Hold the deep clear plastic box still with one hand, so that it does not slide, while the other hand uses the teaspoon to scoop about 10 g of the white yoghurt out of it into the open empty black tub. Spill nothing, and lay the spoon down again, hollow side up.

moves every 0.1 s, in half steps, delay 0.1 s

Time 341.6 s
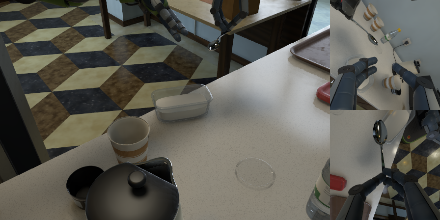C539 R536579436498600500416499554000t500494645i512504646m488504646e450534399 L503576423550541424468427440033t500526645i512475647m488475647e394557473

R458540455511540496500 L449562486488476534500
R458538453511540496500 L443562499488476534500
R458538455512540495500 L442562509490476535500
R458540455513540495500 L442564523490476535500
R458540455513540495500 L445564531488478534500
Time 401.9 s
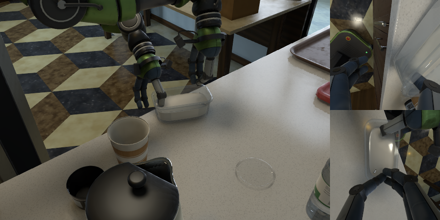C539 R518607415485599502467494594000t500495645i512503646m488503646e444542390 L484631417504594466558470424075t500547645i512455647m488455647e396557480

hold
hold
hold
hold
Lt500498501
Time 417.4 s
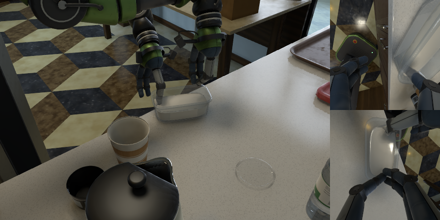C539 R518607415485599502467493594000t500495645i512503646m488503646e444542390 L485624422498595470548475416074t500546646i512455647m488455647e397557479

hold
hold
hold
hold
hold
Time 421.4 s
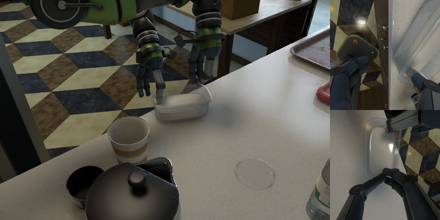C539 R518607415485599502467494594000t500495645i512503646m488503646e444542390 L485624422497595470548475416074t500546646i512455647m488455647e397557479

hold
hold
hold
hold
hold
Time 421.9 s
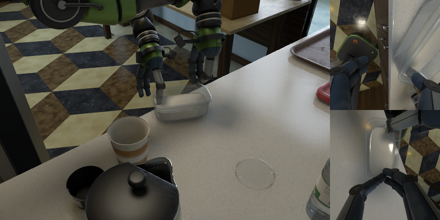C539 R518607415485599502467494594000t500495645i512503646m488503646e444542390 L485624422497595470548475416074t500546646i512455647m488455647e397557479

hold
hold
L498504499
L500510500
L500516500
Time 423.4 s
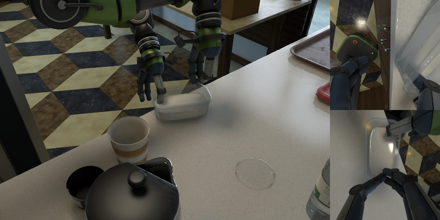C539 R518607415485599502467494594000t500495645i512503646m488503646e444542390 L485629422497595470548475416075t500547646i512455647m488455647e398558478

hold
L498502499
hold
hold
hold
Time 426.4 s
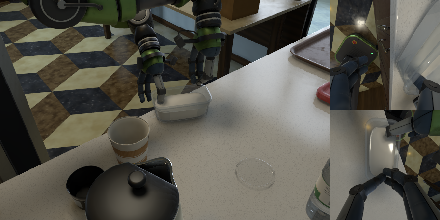C539 R518607415485599502467494594000t500495645i512503646m488503646e444542390 L485629422498595469548474416075t500547646i512455647m488455647e398558478

hold
hold
hold
hold
hold
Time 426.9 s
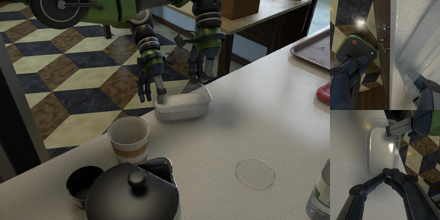C539 R518607415485599502467494594000t500495645i512503646m488503646e444542390 L485629422498595469548474416075t500547645i512455647m488455647e398558478

hold
hold
hold
hold
hold
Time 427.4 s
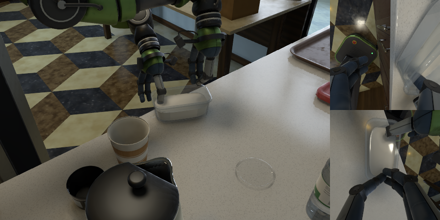C539 R518607415485599502467494594000t500495645i512503646m488503646e444542390 L485629422498595469548474416075t500547645i512455647m488455647e398558478

hold
hold
hold
hold
hold
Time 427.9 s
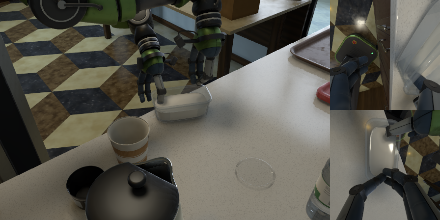C539 R518607415485599502467494594000t500495645i512503646m488503646e444542390 L485629422498595469548474416075t500547645i512455647m488455647e398558478

hold
hold
hold
hold
hold
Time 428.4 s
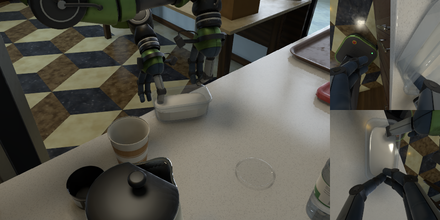C539 R518607415485599502467493594000t500495645i512503646m488503646e444542390 L485629422498595469548474416075t500547645i512455647m488455647e398558478

hold
hold
hold
hold
hold
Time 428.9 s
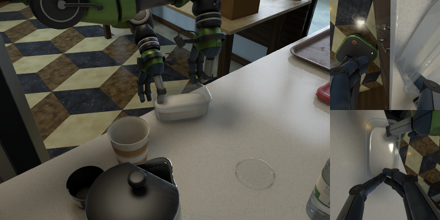C539 R518607415485599502467494594000t500495645i512503646m488503646e444542390 L485629422498595469548474416075t500547645i512455647m488455647e398558478

hold
Lt500496500
hold
hold
hold
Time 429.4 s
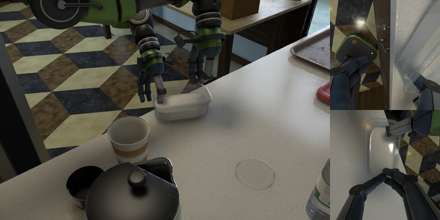C539 R518607415485599502467494594000t500495645i512503646m488503646e444542390 L485629422498595469548474416075t500547645i512455647m488455647e398558478

hold
hold
Lt500497500
hold
hold
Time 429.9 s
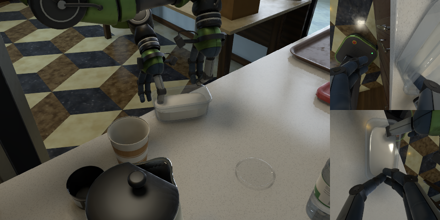C539 R518607415485599502467493594000t500495645i512503646m488503646e444542390 L485629422498595469548474416075t500546645i512455647m488455647e398558478

hold
hold
hold
hold
Lt500497501
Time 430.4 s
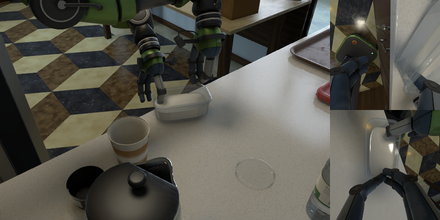C539 R518607415485599502467493594000t500495645i512503646m488503646e444542390 L485629422498595469548474416075t500547645i512455647m488455647e398558478

hold
hold
hold
Lt500496500
hold
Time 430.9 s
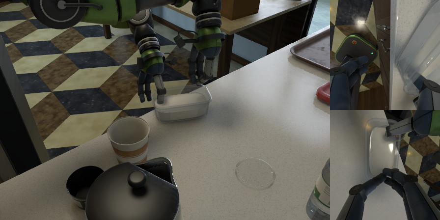C539 R518607415485599502467494594000t500495645i512503646m488503646e444542390 L485629422498595469548474416075t500547646i512455647m488455647e398558478

hold
hold
hold
hold
hold
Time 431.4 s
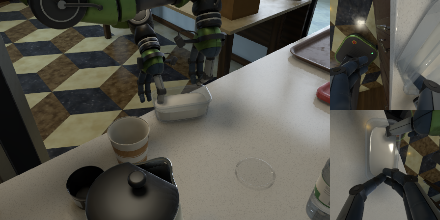C539 R518607415485599502467493594000t500495645i512503646m488503646e444542390 L485629422498595469548474416074t500546646i512455647m488455647e398558478

hold
hold
Lt500497500
hold
hold
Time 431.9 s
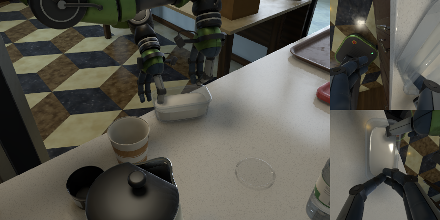C539 R518607415485599502467493594000t500495645i512503646m488503646e444542390 L485629422498595469548474416074t500546645i512455647m488455647e398558478

hold
hold
hold
hold
hold
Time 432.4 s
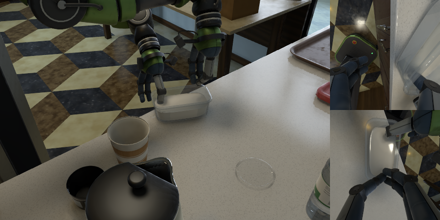C539 R518607415485599502467494594000t500495645i512503646m488503646e444542390 L485629422498595469548474416075t500547645i512455647m488455647e398558478

hold
hold
Lt500497501
hold
hold
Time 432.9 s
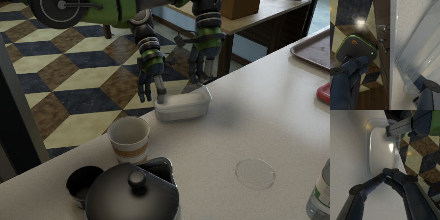C539 R518607415485599502467494594000t500495645i512503646m488503646e444542390 L485629422498595469548474416075t500547645i512455647m488455647e398558478

hold
hold
hold
hold
Lt500496500
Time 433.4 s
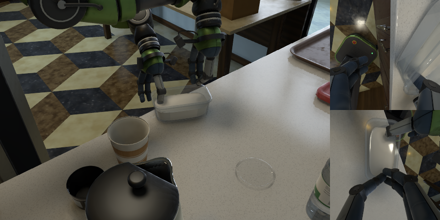C539 R518607415485599502467494594000t500495645i512503646m488503646e444542390 L485629422498595469548474416075t500547646i512455647m488455647e398558478

hold
hold
hold
Lt500497500
hold
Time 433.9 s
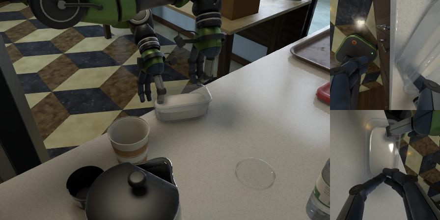C539 R518607415485599502467493594000t500495645i512503646m488503646e444542390 L485629422498595469548474416074t500546646i512455647m488455647e398558478

hold
hold
Lt500497500
hold
hold
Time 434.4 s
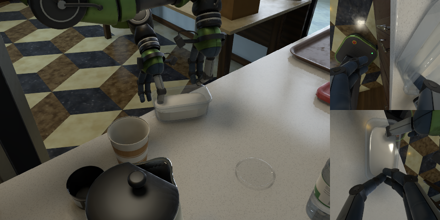C539 R518607415485599502467494594000t500495645i512503646m488503646e444542390 L485629422498595469548474416075t500547646i512455647m488455647e398558478

hold
hold
hold
L498494499
L498488499
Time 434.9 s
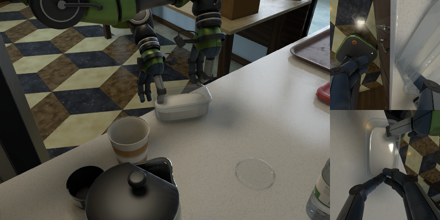C539 R518607415485599502467494594000t500495645i512503646m488503646e444542390 L485629422498595469548474416075t500547645i512455647m488455647e398558478

L496484498502498501500
L496484498
L497490496t500501500
L498494495t500502500
hold
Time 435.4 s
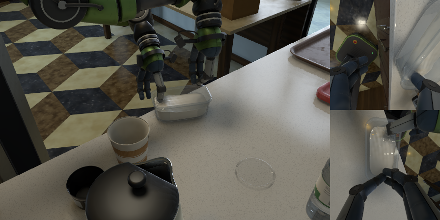C539 R518607415485599502467494594000t500495645i512503646m488503646e444542390 L485627422498595470549475416072t500544646i512455647m488455647e398558478

L499498493t500502500
hold
L498500495
L497502496
L497504496
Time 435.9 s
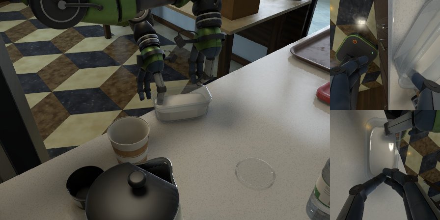C539 R518607415485599502467493594000t500495645i512503646m488503646e444542390 L485627421498595470548475416074t500546646i512455647m488455647e398558478

L497506496
L498506499
L498506499
hold
hold
